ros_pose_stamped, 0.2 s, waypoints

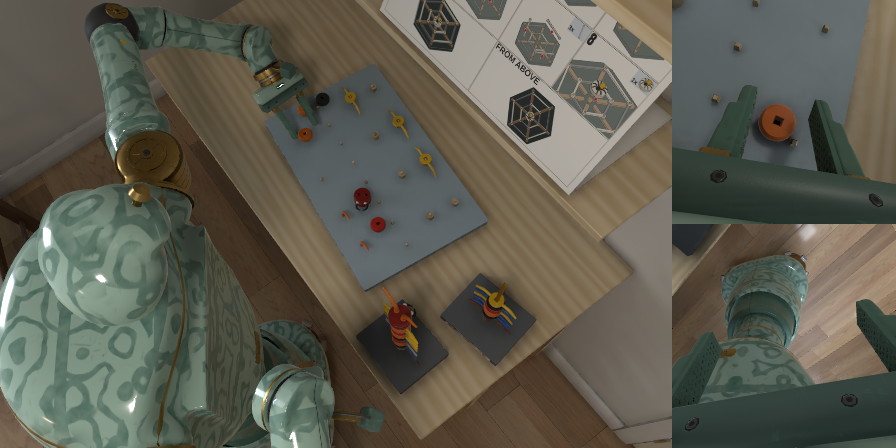R 282 -159 293, 0 0 -100, 0 -100 0, 110. L 271 488 60, 36 -62 -70, -87 -50 -1, 43. Base. Camera 399 -243 1187, -6 40 -92, 99 -10 -11
right_pose: {position: {x: 0.2815, y: -0.1592, z: 0.2929}, orientation: {x: 1.000, y: 0.000, z: -0.001, w: 0.001}}
right_gripper: {position: 0.1100}
left_pose: {position: {x: 0.2712, y: 0.4877, z: 0.0597}, orientation: {x: 0.798, y: -0.461, z: 0.337, w: 0.191}}
left_gripper: {position: 0.0435}
base: {forward: 0.0000, left: 0.0000, turn_left: 0.000}

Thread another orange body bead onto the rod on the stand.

right_pose: {position: {x: 0.2817, y: -0.1594, z: 0.2928}, orientation: {x: 1.000, y: 0.000, z: -0.001, w: 0.001}}
left_pose: {position: {x: 0.2714, y: 0.4878, z: 0.0413}, orientation: {x: 0.798, y: -0.462, z: 0.338, w: 0.189}}
base: {forward: -0.0001, left: 0.0002, turn_left: 0.000}
